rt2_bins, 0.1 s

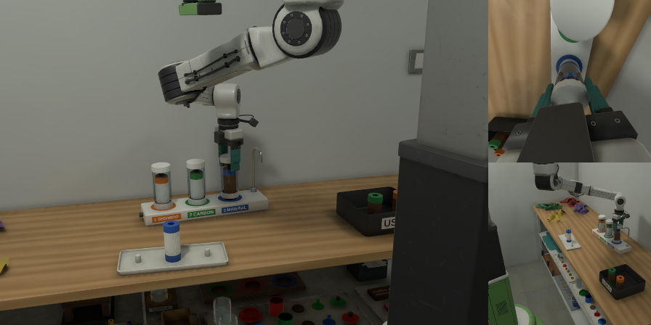R 861 -78 154, 0 0 -100, 99 11 0, 58. Base. Camera -515 594 613, 85 -45 -28, -47 -88 -2

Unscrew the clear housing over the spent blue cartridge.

0 128 128 128 128 128 128 57 128 128 128
